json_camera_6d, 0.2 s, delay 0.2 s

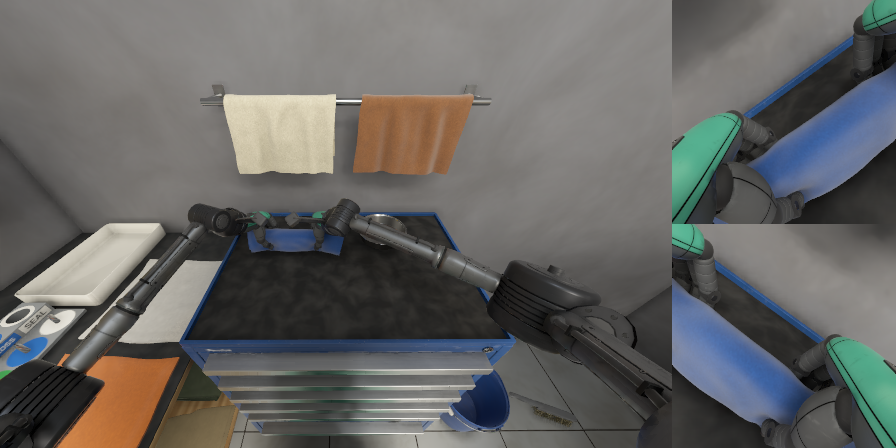R -59 50 666, -20 71 68, -18 -71 68, 16, tips 16 25 124, 21 59 125, 3 53 126, -12 49 122, -28 90 109. L -189 51 666, 21 71 67, -19 71 -68, 18, tips 16 -29 124, 21 -65 125, 4 -60 125, -13 -58 122, -28 -59 109. Base. Head 0 36. Camera 580, 0 -79 -61
{"right": {"position": [-0.059, 0.050, 0.666], "rotation": [-0.962, -0.017, -0.274, -0.182, -0.707, 0.683], "gripper": 0.016, "thumb": [0.016, 0.025, 0.124], "index": [0.021, 0.059, 0.125], "middle": [0.003, 0.053, 0.126], "ring": [-0.012, 0.049, 0.122], "little": [-0.028, 0.090, 0.109]}, "left": {"position": [-0.189, 0.051, 0.666], "rotation": [0.960, -0.019, -0.280, -0.185, 0.705, -0.684], "gripper": 0.018, "thumb": [0.016, -0.029, 0.124], "index": [0.021, -0.065, 0.125], "middle": [0.004, -0.060, 0.125], "ring": [-0.013, -0.058, 0.122], "little": [-0.028, -0.059, 0.109]}, "base": [0.000, 0.000, 0.000], "head": [-0.001, 0.629]}

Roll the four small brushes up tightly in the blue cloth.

{"right": {"position": [-0.059, 0.038, 0.682], "rotation": [-0.961, -0.017, -0.274, -0.182, -0.708, 0.682], "gripper": 0.001, "thumb": [0.016, 0.037, 0.121], "index": [0.020, 0.053, 0.123], "middle": [0.004, 0.048, 0.124], "ring": [-0.012, 0.049, 0.122], "little": [-0.028, 0.091, 0.109]}, "left": {"position": [-0.189, 0.039, 0.682], "rotation": [0.960, -0.019, -0.279, -0.184, 0.707, -0.683], "gripper": 0.004, "thumb": [0.016, -0.039, 0.121], "index": [0.020, -0.060, 0.124], "middle": [0.005, -0.057, 0.124], "ring": [-0.013, -0.058, 0.121], "little": [-0.028, -0.059, 0.109]}, "base": [0.000, 0.000, 0.000], "head": [-0.003, 0.629]}
